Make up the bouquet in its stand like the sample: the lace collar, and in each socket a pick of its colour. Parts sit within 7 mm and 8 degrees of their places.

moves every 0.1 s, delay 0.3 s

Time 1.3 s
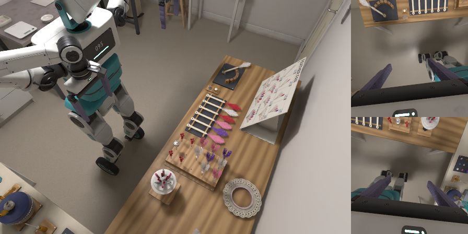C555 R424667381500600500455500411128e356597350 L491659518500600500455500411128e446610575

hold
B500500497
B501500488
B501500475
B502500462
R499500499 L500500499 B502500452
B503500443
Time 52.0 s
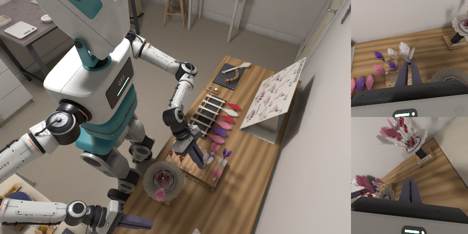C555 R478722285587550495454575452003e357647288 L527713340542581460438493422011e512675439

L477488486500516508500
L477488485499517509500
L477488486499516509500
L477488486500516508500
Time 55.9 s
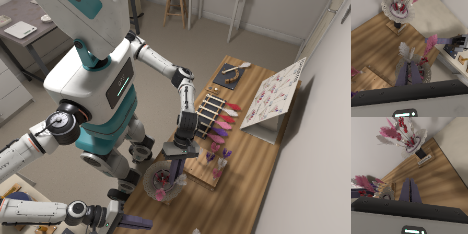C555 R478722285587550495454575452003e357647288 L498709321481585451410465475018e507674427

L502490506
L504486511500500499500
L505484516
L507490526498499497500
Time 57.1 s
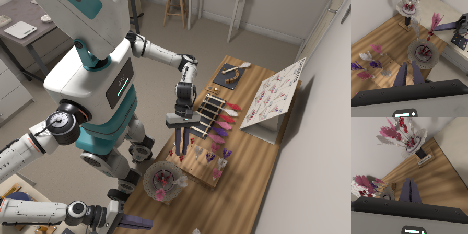C555 R478722285587550495454575452003e356647288 L506707355499580440405480475018e513682464

L512522543495499492500
L511523542495499492500
L511524539495499492500
L511525527496499493500
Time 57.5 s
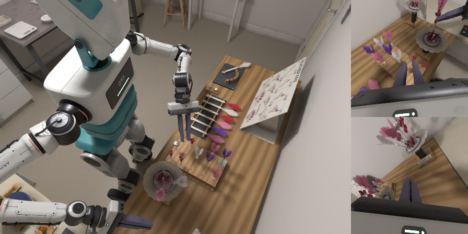C555 R478722285587550495454575452003e356647288 L512716375510574434404490474018e504687492

L510526513497499495500
L508522501498500497500
L506516494
L503509493
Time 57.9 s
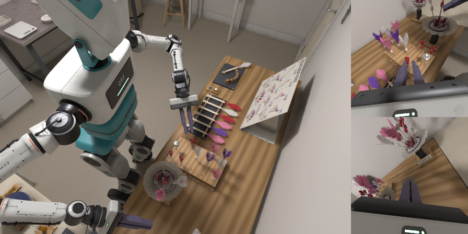C555 R477722285587550495454575452003e356647288 L516727387518568429404499474018e492687508

hold
hold
hold
L501505494
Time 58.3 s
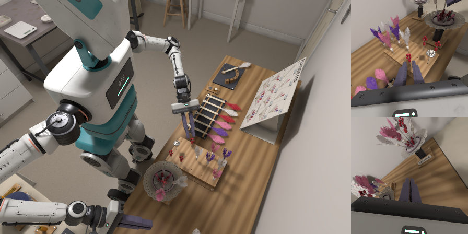C555 R478722285587550495454575452003e357647288 L518731385519567428403499474018e492690507

L503510488500499499500
L503512487
L503511488
L502507493
hold
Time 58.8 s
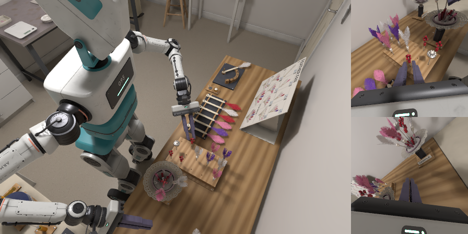C555 R478722285587550495454575452003e357647288 L519733382520567429404500473018e492692504

hold
L500500500499500500491
L500500500
hold
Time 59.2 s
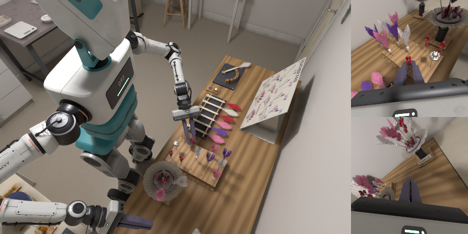C555 R478722285587550495454575452003e357647288 L520736379520567429404500473018e493694501

hold
L500498500
L500491500500500500497
L500482500500500500506
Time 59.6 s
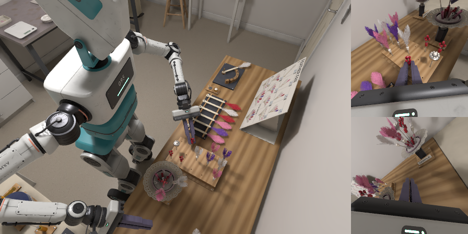C555 R478722285587550495454575452003e357647288 L519736379520567428404500473011e492694501

L500471500500500501500
L500461500500501502500
L499454499499502503500
L498451496498502503500
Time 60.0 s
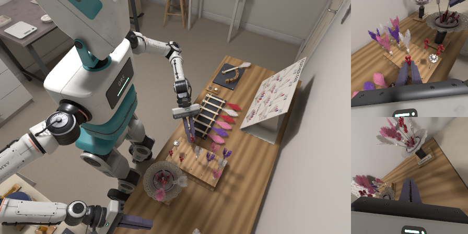C555 R478722285587550495454575452003e357647288 L519729379520566428404500473011e494692501

L492455485498503504500
L486462473497503505500e521491472
L481474462497503506500e520498463
L477484456497503506500
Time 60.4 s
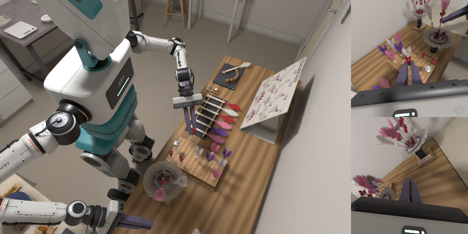C555 R478722285587550495454575452003e356647288 L518709376514566426403494476011e501685498

L475489454497503505500
L475491453497503505500
L475491453497502505500
L476492454497502505500
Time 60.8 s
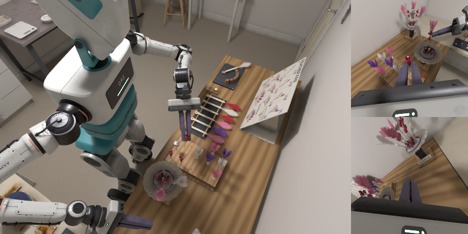C555 R478722285587550495454575452003e357647288 L508700358505564423403485481011e509686479

L480495458497502504500
L486499464498502503500
L492503474
L497505483
